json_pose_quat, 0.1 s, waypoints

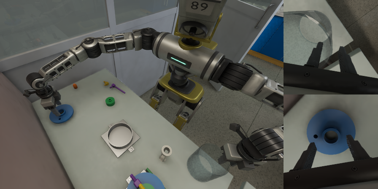R 570 -422 66, 0 0 -100, -50 -87 0, 68. L 262 370 135, 0 0 -100, -53 85 0, 36. Base. Camera 599 188 684, -52 -41 -75, -65 76 4
{"right": {"position": [0.570, -0.422, 0.066], "rotation": [0.001, -0.966, 0.257, 0.000], "gripper": 0.068}, "left": {"position": [0.262, 0.370, 0.135], "rotation": [0.001, -0.277, 0.961, -0.001], "gripper": 0.036}, "base": [0.000, 0.000, 0.000]}

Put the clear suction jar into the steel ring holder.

{"right": {"rotation": [-0.001, -0.968, 0.250, -0.001]}, "left": {"rotation": [0.000, -0.277, 0.961, -0.004], "gripper": 0.000}}
